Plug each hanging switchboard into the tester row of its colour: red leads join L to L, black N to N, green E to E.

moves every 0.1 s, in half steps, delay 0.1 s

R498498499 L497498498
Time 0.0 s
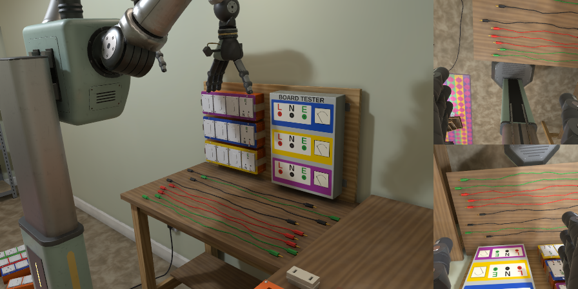C516 R509530536500600500428500570126t500425645i523574647m500574647r477574647e505439462 L436515604500600499572500431126t500576645i523426647m500426647r477426647e363432624

Li500498499r500498499
L497500500i500490495r500490495
R496498499 L497500500i500486493r500486493
Li500480489r500480489
Li500485491r500485491
Li500487491r500487491
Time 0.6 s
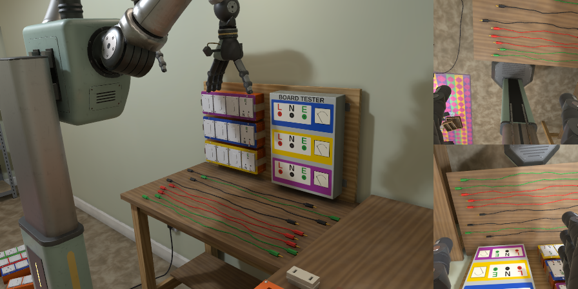C516 R509530536500600500428500570126t500425645i523574647m500574647r477574647e505439462 L436515604500600499572500431126t500576645i523409638m500426647r477409638e363432624

Li500491492r500491492
hold
Li500496497r500496497
Ri500503499r500503499
Ri500511495r500511495
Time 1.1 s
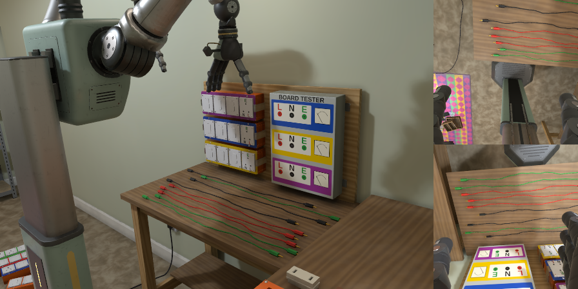C516 R509530536500600500428500570126t500425645i523574647m500574647r477574647e505439462 L436515604500600499572500431126t500576645i523397629m500426647r477397629e363432624

Ri500517491r500517491
Ri500521487r500521487
Ri500517489r500517489
Ri500512492r500512492
Ri500508494r500508494
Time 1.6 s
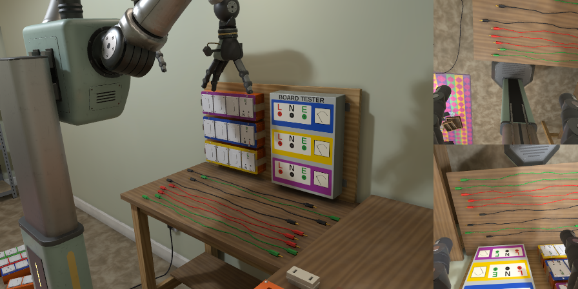C516 R509530536500600500428500570126t500424645i523597634m500574647r477597634e505439462 L436515604500600499572500431126t500576645i523397629m500426647r477397629e363432624

hold
hold
R498496499t500504500m500496500 L497496498t500496500m500504500
R498492499t500507500m500493500 L497492498t500493500m500507500
Rt500510500m500490500 Lt500490500m500510500
R496496499t500511500m500490500 L497496500t500489500m500510500
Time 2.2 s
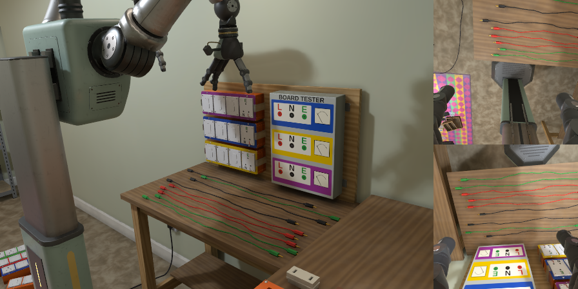C516 R510529536500600500429500570121t500429645i523603629m500568647r477603629e505439461 L436514604500600499572500431121t500571645i523397629m500432647r477398629e363432624

Rt500509500m500490500 Lt500491500m500511500
Rt500508499m500489499 Lt500492500m500511500
Rt500506499m500489499 Lt500494500m500511500
Rt500506500m500489500 Lt500494499m500511499
Rt500507500m500490499 L497498498t500494499m500511498
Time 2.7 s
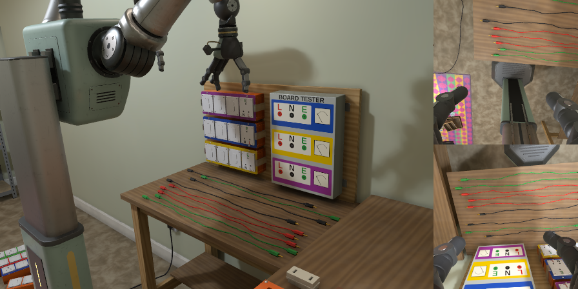C516 R510529536500600500428500570092t500442645i523603629m500552646r477603629e505439461 L436514604500600499572500431093t500558646i523397629m500448647r477398629e363432624

R494498498t500508500m500489494 L495498496t500493499m500511493
Rt500509500m500489490 L494498498t500492500m500511490
Rt500509499m500489486 L494498498t500491499m500511486
R497498498t500509496m500490489 Lt500491497m500510490
Rt500509493m500490493 Lt500491493m500510494
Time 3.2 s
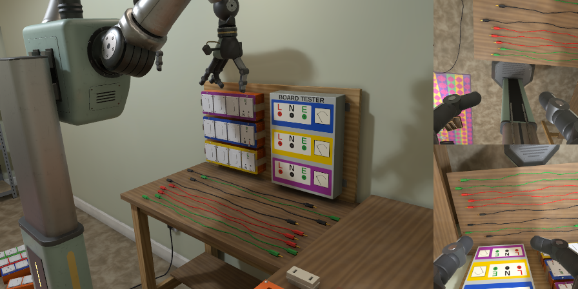C516 R509529536500600500428500570064t500452645i523603629m500534635r477603629e505439461 L436514604500600499572500431064t500549645i523397629m500466634r477398629e363432624

Rt500509491m500490498 Lt500491490m500510498
Rt500509488m500495500 Lt500490488m500506500 B501493500
Rt500509489m500495500 Lt500490490m500505500 B503480499
Rt500509493m500495500 Lt500491493m500504500 B505466498
Rt500508497m500496500 Lt500492497 B507457498
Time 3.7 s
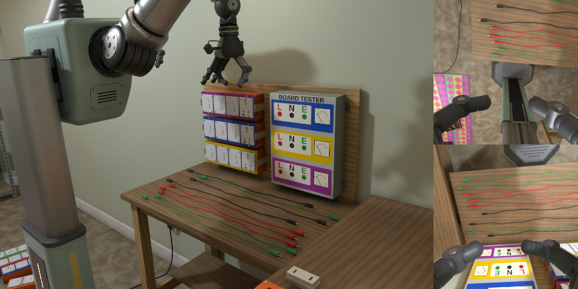C516 R512528534501600500429501570039t500467631i523603629m500524631r477603629e508439459 L438514602500600498572499431038t500533631i523397629m500477631r477397629e366432621

Rt500507500 Lt500493499 B508449498
Rt500506500 Lt500494501 B508449498
Rt500503500m500498499 Lt500497500m500502499 B507452497
Rt500506498i500498501m500490496r500498501 Lt500494498i500502502m500510496r500502502 B505462498
Rt500501500i500500499m500499500r500500499 Lt500499500i500500499m500501500r500500499 B504474499
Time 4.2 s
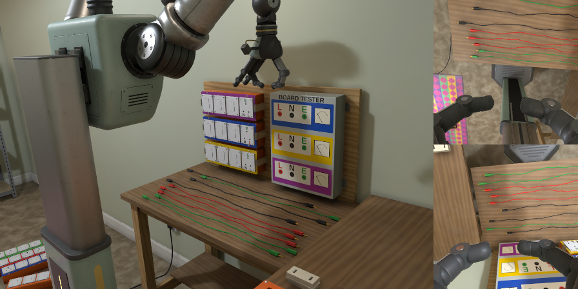C516 R537529514499600501429499571027t500475629i523602629m500520630r477602629e529439443 L465514583499600499571500430027t500525629i523398629m500480630r477398629e388432606

Rt500501500i500501499m500499500r500501499 Lt500499500m500501500 B502489500
Rt500501501m500505502 Lt500499501m500495502
Li500496496r500496496
Li500496496r500496496
Lr500496496
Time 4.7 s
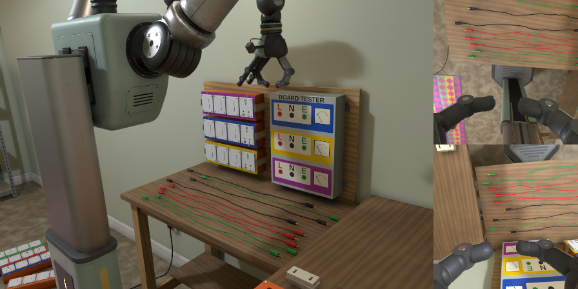C516 R538528513500600500429500571024t500477629i523603629m500519630r477603629e534439439 L466514582500600499571499430024t500522629i523401632m500481630r477401632e393432603

hold
hold
hold
Li500496496r500496496
hold
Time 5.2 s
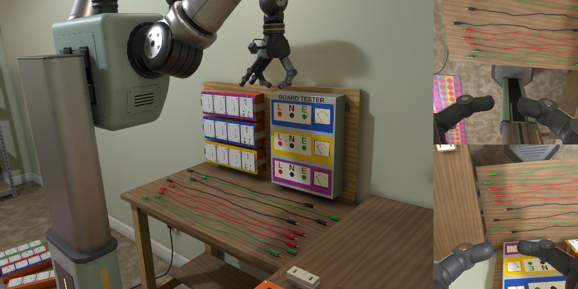C516 R540529512500600500429500571024t500478629i523603629m500520630r477603629e534439438 L468514581500600499571500430024t500522629i523401633m500480630r477401633e394432602

hold
L498500499i500496496r500496496
L501502498500496500500
L503504500498492499500
L504508501498488499500i500496496
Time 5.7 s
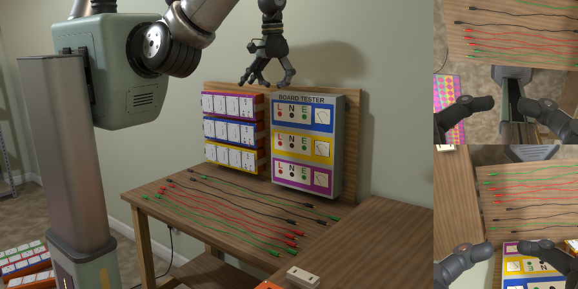C516 R540529512500600500429500571024t500478629i523603629m500520630r477603629e534439438 L467514582500600499573499431024t500522629i523402633m500480630r477402633e394432602

L505512504497484498500r500496496
L506516505496478495500
L510520507495474496500e509526524
L512524507495470496500i500496496e514530528
L512526507494466495500r500496496e511532528
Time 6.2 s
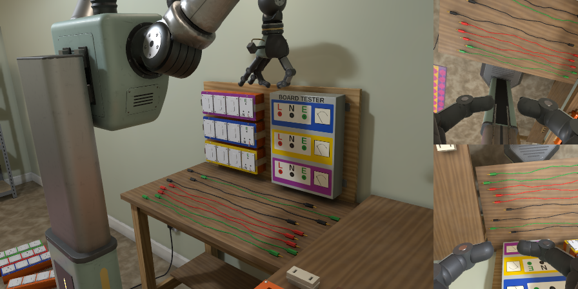C516 R539529512500600500429500571024t500478629i523603629m500520630r477603629e534439438 L470519583503600495585495447024t500522629i523402633m500480630r477402633e396436607

L514530508492460497500e510534530
L516534509492456497500e512538531
L517538510491452496500i500494494e511544533
L516540509488448496500r500496496e508548533
L514544511487442498500i500496496e507554535
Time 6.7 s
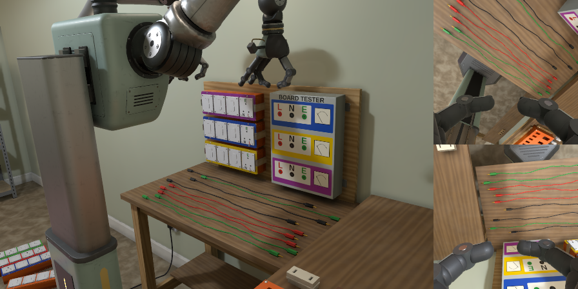C516 R540529512500600500429500571024t500478629i523603629m500520630r477603629e534439438 L476529585508599490599490486024t500522629i523402633m500480630r477402634e398446615

L515548513487440498500i500496496e505556534
L515552513486436499500e503560532
L512554514484432501500i500496496e503562530
L509556514483430503500r500496497e500564527
L508560516483426503500e495566526
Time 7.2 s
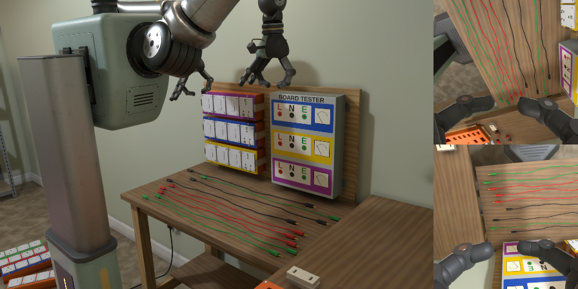C516 R540529513500600500429500571024t500478629i523603629m500520630r477603629e534439438 L481543589516597484588493547024t500522629i523402633m500480630r477403634e399462624

L504564518482422504500e493570522
L501566518481420506500i500496496r500496496e489572522
L497566518481420509500e486568519
L493570520481416509500r500496497e484572515
L487574520480416510500e479570512
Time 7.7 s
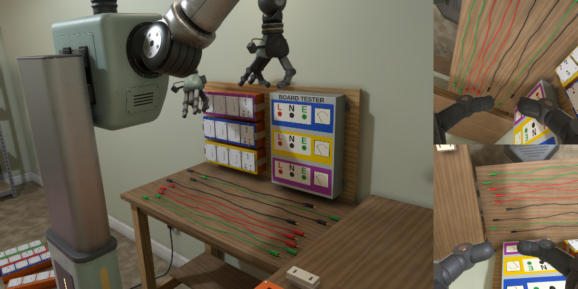C516 R540529513500600500429500571024t500478629i523603629m500520630r477603629e534439438 L482561595523596481532511594024t500522629i523402633m500480630r477401632e397480630

L482574521482416511500i500496496e480566507
L476574519483416513500r500499499e477566508
L471574519483416513500e474564501
L466574519483418513500e471560499
L463572520486420512500i500496496e468556496
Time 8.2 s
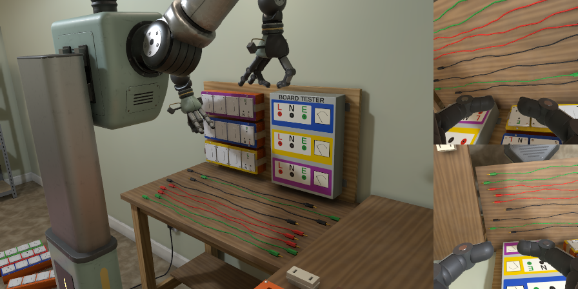C516 R539529513500600500429500571024t500478629i523603629m500520630r477603629e534439438 L476582601525596484453526584024t500522629i523402633m500480630r477397629e390499632

L457572518486418512500e468554493
L453566517489422512500e467548491
L449566515491426513500e467542491
L446564512492428511500e468538489
L446560512494432511500i500496496e468534489
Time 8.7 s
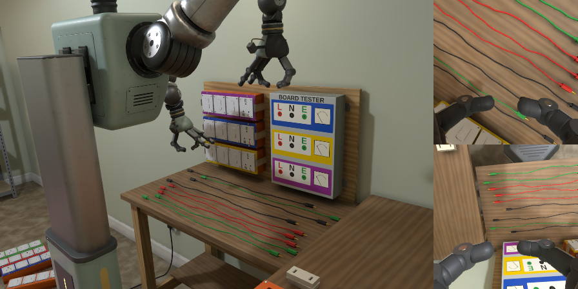C516 R539529513500600500429500571024t500478629i523603629m500520630r477603629e534439438 L464602606522597491406524526024t500522629i523403634m500480630r477398629e381513630

L443556510496434512500e471532489
L443550510497438510500e472528487
L447546508498444509500e472526487
L448542506498448509500i500496497e474522488
L449536505500452507500e478516489
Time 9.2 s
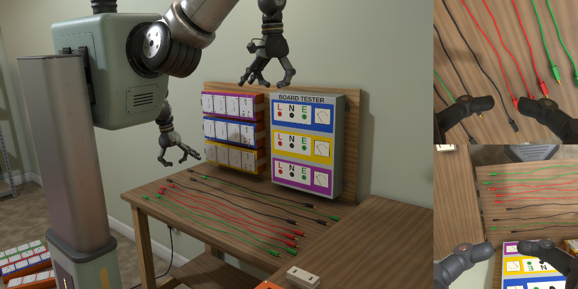C516 R539529513500600500429500571024t500478629i523603629m500520630r477603629e534439438 L449617610515599499406514468024t500522629i523403634m500480630r477398629e372521627

L452530504502458507500e480514490
L458526504502464507500i500496496e484514491
L464522501501468506500
L469518502502474504500i500496497
L473514500502480504500
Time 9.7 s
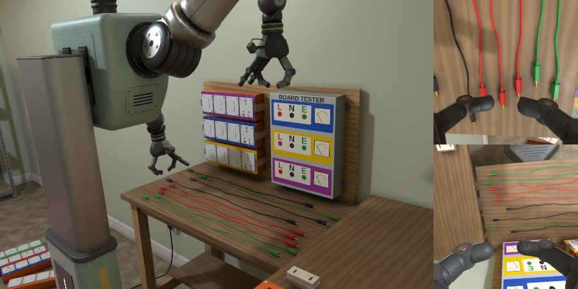C516 R539529513500600500429500571024t500478629i523603629m500520630r477603629e534439438 L437625611508600504423508436024t500522629i523401632m500480630r477398629e366525624

L480510500500484503500
L488506499502490501500i500499499
L494502498
hold
L498498499500500500500
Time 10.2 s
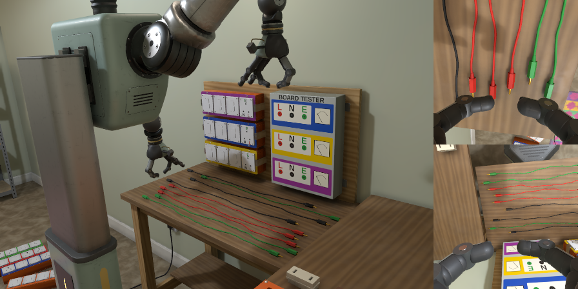C516 R539529513500600500429500571024t500478629i523603629m500520630r477603629e534439438 L433628612505600506430508429024t500522629i523398629m500480630r477398629e364525623

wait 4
L502498497
hold
hold
hold
R500500497
R504500495500502500500
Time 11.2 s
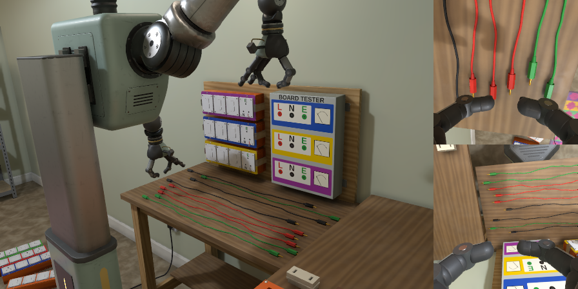C516 R539529513500600500429500571024t500478629i523603629m500520630r477603629e534439438 L434627612505600506430508429024t500522629i523398629m500480630r477398629e364525623

R510500493503508500500
R518502489504512498500
R526504485507516498500e498508479
R534506481507522498500e499510472
R541508475508528499500e499516467
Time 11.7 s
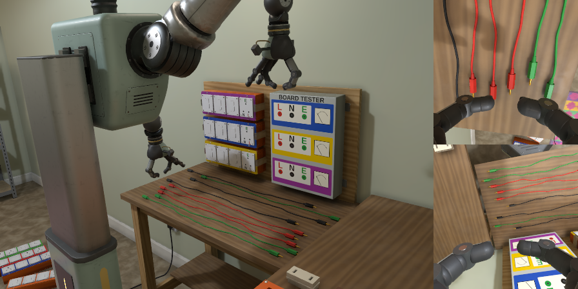C516 R545530510501600504437498578024t500478629i523603629m500520630r477603629e534441435 L434627612505600506430508429024t500522629i523398629m500480630r477398629e364525623

R547512470510532497500e499522462
R551518465511534498500e499528457
R551524461511538498500e502532454
R552530456511542498500e502538454
R552538454512542501500e502544454
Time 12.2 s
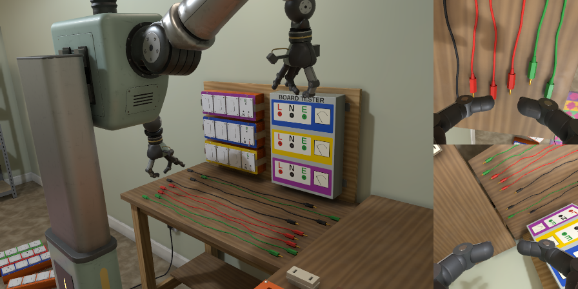C516 R559535502505599513466490594024t500478629i523603629m500520630r477603629e534448423 L434627612505600506430508429024t500522629i523398629m500480630r477398629e364525623

R548548451513544502500e500552453
R542556454510546503500e503558455
R535566456509546504500e507564463
R527576460510544507500e506568465
R517584467508542509500e509572472
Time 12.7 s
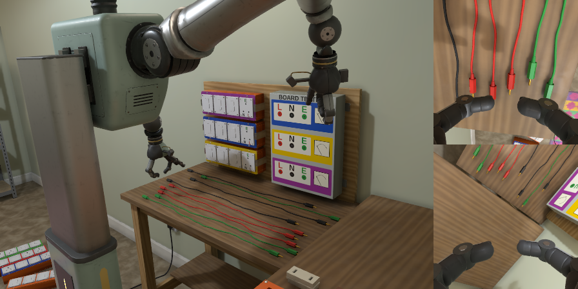C516 R571551489508598521509479597024t500478629i523603629m500520630r477603629e535464409 L434627611505600506430508429024t500522629i523398629m500480630r477398629e364526623

R507592473506540509500e511576478
R499598482504540511500e513582485
R489600492502536511500e518586496
R478602499500532510500e518586503
R472598507498528509500e519580511
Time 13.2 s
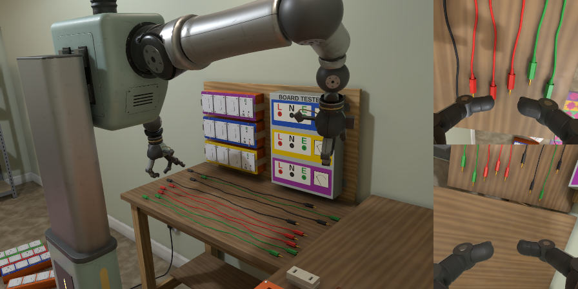C516 R572578484506597522546478586024t500478629i523603629m500520630r477603629e538485404 L434627611505600506430508429024t500522629i523398629m500480630r477398629e364525623

R465594517497524510500
R460590520496520509500
R458584524495518506500e520566530
R457578525494514505500e521554535
R459570529493512502500e522552544
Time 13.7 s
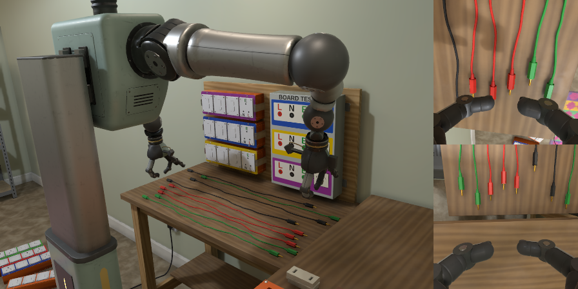C516 R563603489502598518564485575024t500478629i523603629m500520630r477603629e542505409 L434627611505600506430508429024t500522629i523398629m500480630r477398629e364526623

R455566527492510501500e521548543
R461556523493506500500e518540543
R467546521493504500500e516534542
R471538516494502498500e515526541
R475532514494502495500e514522538
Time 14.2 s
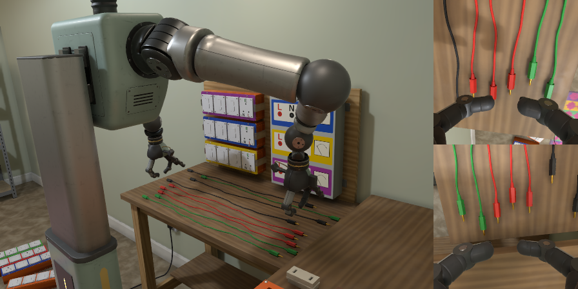C516 R553620496501599511570491571024t500478629i523603629m500520630r477603629e548517420 L434627612505600506430508429024t500522629i523398629m500480630r477398629e364525623

R479526512494502495500e512520534
R483522510495500496500e510514530
R487516508497500498500e507512525
R491510506497500498500e506508519
R494506501
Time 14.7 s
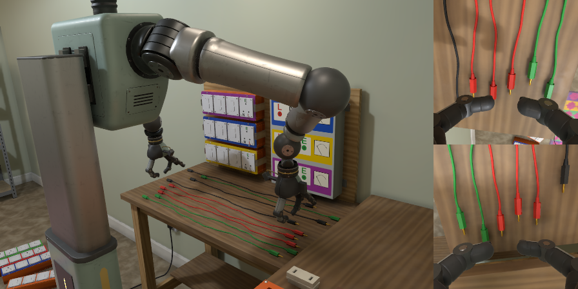C516 R549627499505600506570492571024t500478629i523603629m500520630r477603629e551521428 L434627612505600506430508429024t500522629i523398629m500480630r477398629e364525623

hold
hold
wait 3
R500498500
hold
hold
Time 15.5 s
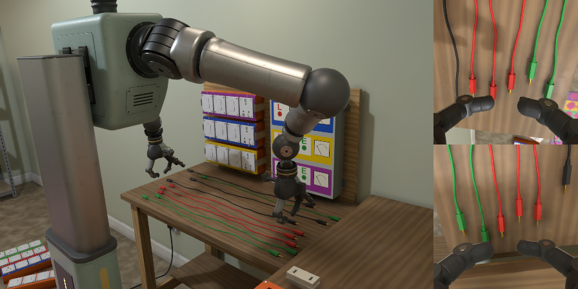C516 R549627499505600505570492571024t500478629i523603629m500520630r477603629e551522429 L434627612505600506430508429024t500522629i523398629m500480630r477398629e364525623

hold
R498502499t500502499m500499499 L491494481498500503500t500499499m500502499
R500508497t500505498i500497503m500495498r500497503 L481492461495500504500t500496498i500503502m500506497r500503502
R498516496499500502500t500502500i500499500m500499500r500499500 L473502443495500504500t500498499i500500499m500502499r500501500
R498520496t500504499i500498502m500495498r500498502 L467516431496500505500t500495499i500503502m500506498r500503503
R498524496t500499501i500501499m500501501r500501499 L464524424495500504500t500500501i500498498m500498502r500498498
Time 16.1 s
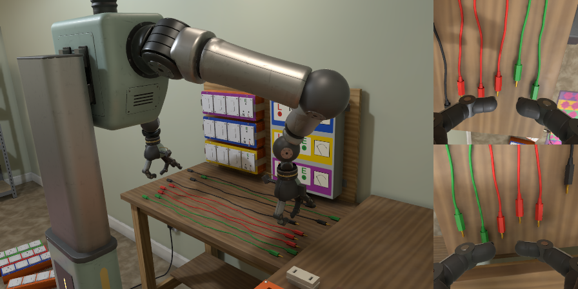C516 R549629499505600505570493571019t500480628i523602630m500517629r477602630e551523430 L430627604503600503430504429018t500520628i523400631m500484629r477400631e364526623

R498528496497500500500i500503497r500503497 L465530427495500504500i500499500
R500530497i500503497r500503497 L465538432496500505500
R501530498 L469544437496500505500i500499499
R501526496499500502500i500503497r500503497 L477546453495500504500r500498498
R498520496 L486544472
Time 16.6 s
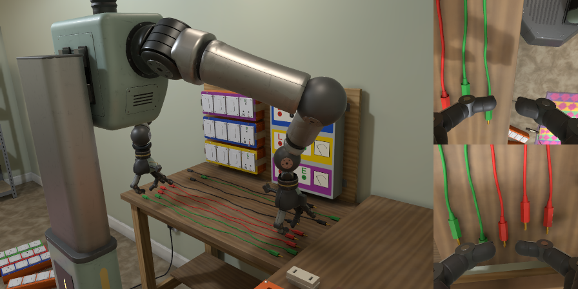C516 R549636498504600504570495571020t500480629i523600631m500518630r477600631e550527432 L422635587499600500430499429019t500519629i523398629m500482630r477401633e364534619

R498510499 L492538487r500498498
L496532495r500495496
L498526499
L500518500500500500500
L497510498
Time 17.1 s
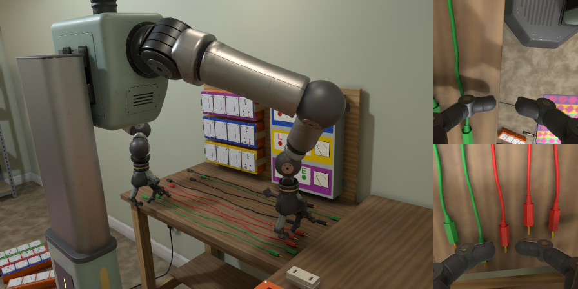C516 R549640498503600503570496572020t500480629i523600631m500518630r477600631e550528433 L420647581498600498430497429020t500520629i523398629m500482631r477401632e364539617

L493502492r500498498
L488498489
L485498487r500501501
L485500487r500502501
L488498489
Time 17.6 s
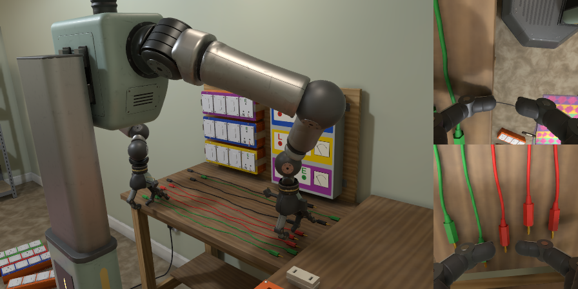C516 R549640498503600503570496572020t500480629i523600631m500518630r477600631e550528433 L418648580498600498430497429020t500520629i523397629m500482631r477399630e363539616

L496488499r500499499
L504476511r500497497
L515468531502500497500r500497498
L522466548505500494500e501470516
L526472559506500495500e503472517
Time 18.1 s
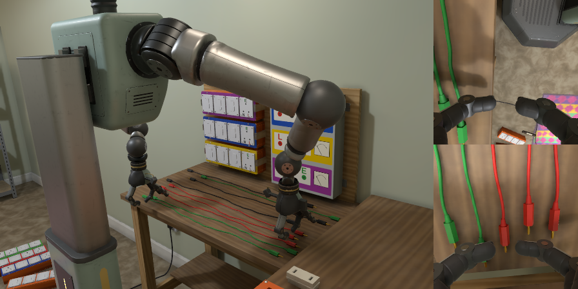C516 R549640498503600503570496571020t500480629i523600631m500518630r477600631e550528433 L418644582499600498430498429020t500520629i523397629m500482631r477398629e362537617

L527480565505500496500
L529488566504500495500
L529492569504500495500
L527498567505500496500
L529500566505500496500
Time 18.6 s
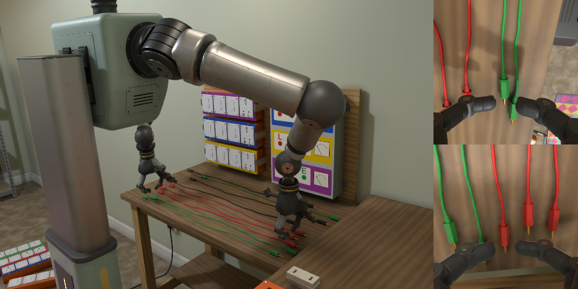C516 R549640498503600503570496571020t500480629i523600631m500518630r477600631e550528433 L426639599503600502430504429020t500520629i523397629m500482631r477397629e362531620

L522502551
L515502536502500497500
L509500519
hold
hold
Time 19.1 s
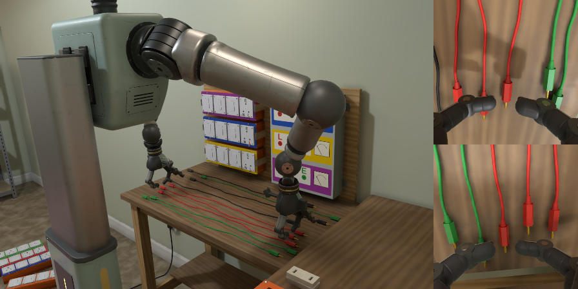C516 R549640498503600503570496572020t500480629i523600631m500518630r477600631e550528433 L432639612506600505430508429020t500520629i523397629m500482631r477397629e364531621

hold
R498508499 L500508497502498501500
R497518500500502500500 L501520496
R496524502 L501526496
R496526502 L500526497
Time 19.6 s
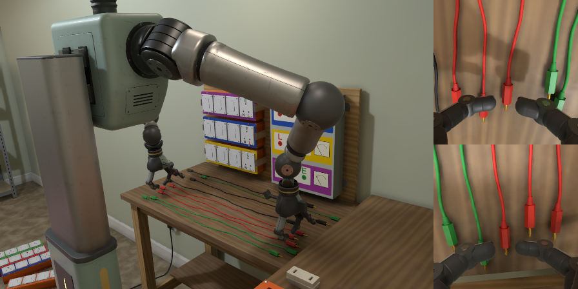C516 R549642498503600503570496571020t500480629i523600631m500518630r477600631e550529433 L432641612505600506431508428020t500520629i523397629m500482631r477397629e365532621

R496522499 L500524497500498500500
R498516499 L500518497
R498512499 L497512498
R497510500 L498510499
hold
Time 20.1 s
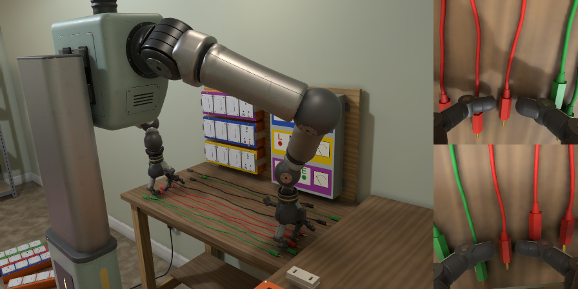C516 R548648498503600503570496571020t500480629i523600631m500518630r477600631e549532435 L432647611505600506431508428020t500520629i523397629m500482631r477397629e366535620

hold
Rt500502500i500502498m500499500r500502498 Lt500498500m500502500
Rt500505500m500495500 Lt500495500m500505500
Rt500505500
Rt500505500 Lt500496500m500505500
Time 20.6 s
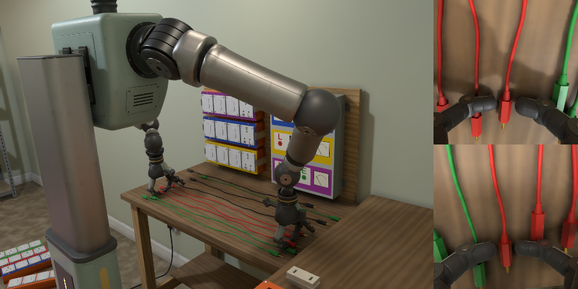C516 R548649498503600503570496571018t500481629i523600632m500517630r477600632e549533435 L433648612505600506431508428017t500518629i523397629m500483631r477397629e367535620

Rt500504500i500503497m500495500r500503497 Lt500497500m500505500
Rt500503500 Lt500497500m500505500
Rt500503500m500495501 Lt500497500m500502500
Rt500500499m500499500 Lt500498498i500501501m500505497r500501501
Rt500503498i500502498m500494497r500502498 Li500501502r500502502
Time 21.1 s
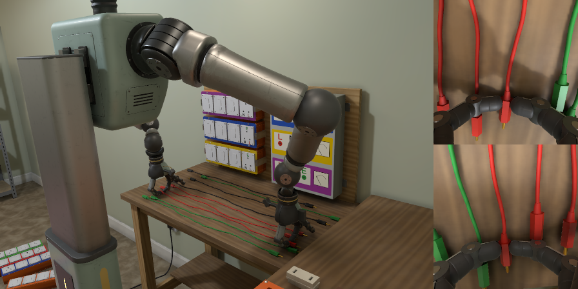C516 R548649498503600503570496571007t500486630i523599632m500511631r477599632e549533435 L433648612505600506431508428008t500514629i523397629m500489631r477397629e367535620

Rt500504498 L498500499t500497498i500502502m500507497
Rt500504498i500501499m500494497r500501499 Li500503503m500506498r500502502
R498500499i500501499m500493497r500501499 Li500504504
Rt500504498i500500499m500492496r500500499 Li500504503m500506497r500502501
Rt500505497i500499500r500499500
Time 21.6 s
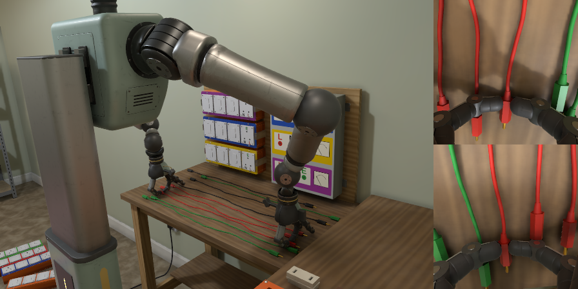C516 R548649498503600503570496571006t500486629i523597634m500510631r477597634e549533435 L433648612505600506431508428006t500514629i523400631m500490631r477400631e367535620

Rm500491495
Rt500506497i500501499m500490495r500501499 Li500501501r500502502
Ri500502498m500489494r500502498
Rt500507496i500502498m500488493r500502498 Lt500495498i500502501m500508496r500503503
R498496499t500508496 L498496499i500502501m500509495
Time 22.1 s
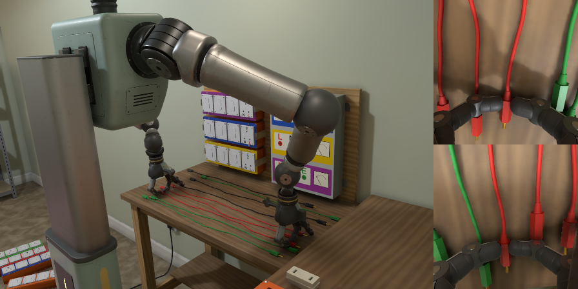C516 R548649498503600503570496571006t500487629i523592638m500510631r477592638e549533435 L433648612505600506431508428006t500514629i523403634m500490631r477402633e367535620

R498492499i500503498m500487492r500503498 L498492499t500494497i500502501m500510494r500500499
R498482499t500509495i500503498m500486491r500503498e507488500 L501482498e504488508
R498472499i500502498m500485491r500502498 L501472498t500493496i500501501m500512493r500499499
R498468503t500510494m500484490 L512466491500504500500r500503502
R496466505500496500500i500499500r500499501 L525462479500506500500i500501501m500513492
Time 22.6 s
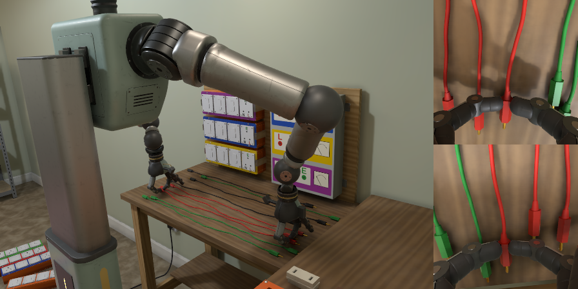C516 R548645499503600503570495571006t500487629i523592638m500510631r477592638e550530435 L433645611505600506431508428006t500513629i523406635m500490631r477403634e366533621

R495464514503484500500i500495503m500483489r500495503 L540454472501516498500
R496462522504472498500t500511493i500493504m500482488r500493504 L546446472503528500500t500492495i500502501m500515491r500502502
R496464532502466497500i500493504r500496503 L552438476504534498500
R496466539502464497500i500493504r500495503 L556436482502536497500t500490495i500502501m500516490r500502502
R496470546504464498500i500494503 L557434487501536498500t500490494i500501501m500517489r500502501
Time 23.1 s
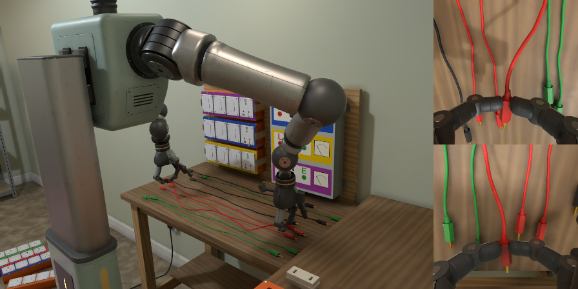C516 R547636504504600506556493582006t500487629i523585641m500510631r477586641e551527435 L444631605508599507419510443006t500513629i523408637m500490631r477407637e373532623

R496472552504464498500i500495503r500499500 L558430493501536498500e555476516
R496476556501466498500r500499500 L560430497501534498500t500489493i500502501m500518487e561456522
R497478565502466497500 L562428501501534498500i500502501m500519487r500501501e567438524
R499482566504466498500i500499500r500497501 L564428505503534500500e567426524
R498484570504464498500r500496502 L564426508504536498500t500488492i500501501m500520485r500502501e566418519
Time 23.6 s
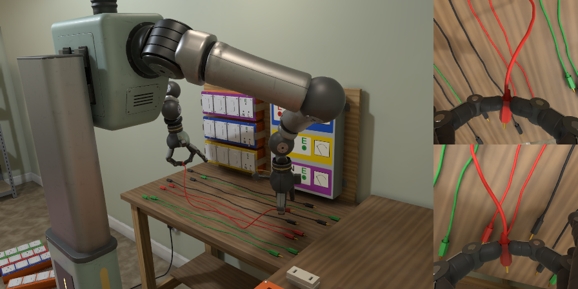C516 R547629519503599510525490596006t500487629i523579645m500510631r477583643e554528445 L460613603512599505405512473005t500513629i523410638m500490631r477409638e388522628

R498486573504464498500 L563428509502536497500e560422510
R499486576504466498500i500499500r500496502 L563428512501534498500t500487492i500502501m500522484e554426505
R497488578502466497500 L563430512501534498500i500502501r500502501e547442500
R496490579504464495500e501504543 L565432513501536498500t500486492i500502501m500523483e546454494
R497492578505464496500e497496572 L564436515501536498500e548446493
